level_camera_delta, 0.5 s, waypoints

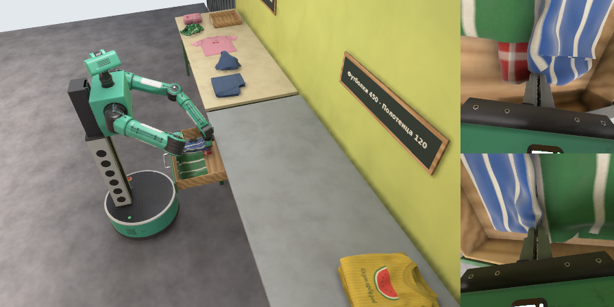R -452 1554 1748, -9 93 36, 21 37 -91, 4. L -255 1559 1796, -8 93 36, -21 -37 90, 2. Base. Camera 2297, -4 68 74, 100 6 0

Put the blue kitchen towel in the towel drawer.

R503495485500500500520 L504496486500500500520 B500500500
